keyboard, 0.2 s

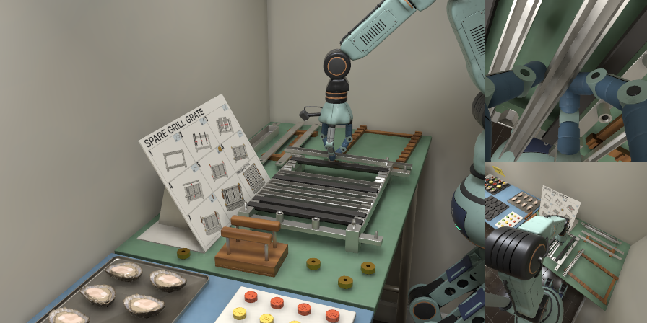R 238 557 1412, -1 100 -4, 41 4 91, 13, tips 0 -27 147, 8 6 144, -4 6 146. Base. Camera 664, -2 38 93, 100 4 0

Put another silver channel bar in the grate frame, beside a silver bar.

> a7 f17 s9 x13
